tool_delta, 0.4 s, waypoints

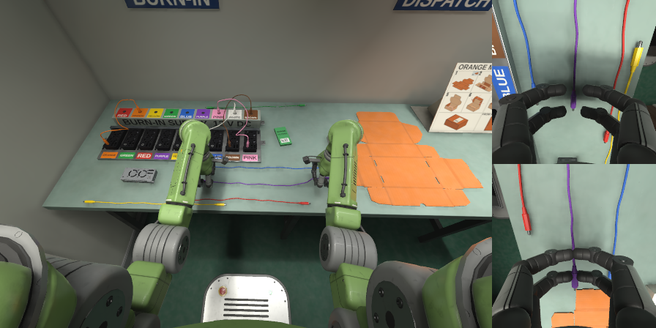R 281 662 385, 0 100 0, 2 0 100, 0, tips 18 -7 130, 18 5 131, -18 10 129, -18 -10 129. L -152 677 399, -1 100 0, -4 0 -100, 21, tips 18 18 131, 18 -18 130, -18 -18 130, -18 18 130. Base. Camera 709, 0 82 57, 100 0 0

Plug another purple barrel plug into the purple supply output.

R500500500t500518486i500472475m500475480r500526480 L502500516501501501500t500500500i500500500m500500500r500500500 B500500500
